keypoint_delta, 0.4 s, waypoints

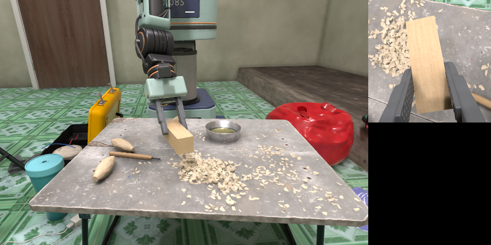R -22 210 469, 22 78 -59, -93 -1 -36, 33. Camera 576, -1 36 93, 100 2 0

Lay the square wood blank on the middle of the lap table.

R504506538525499540599500547
